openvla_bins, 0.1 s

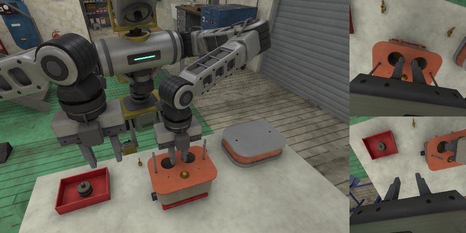R -144 87 389, 3 81 59, 95 -20 22, 40. L 10 117 522, 3 81 59, 95 -20 23, 22. Base. Camera 521, -3 -81 -59

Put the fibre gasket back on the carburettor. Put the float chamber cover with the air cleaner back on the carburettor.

128 128 128 128 128 128 187 128 128 128 128 128 128 111 128 128 128
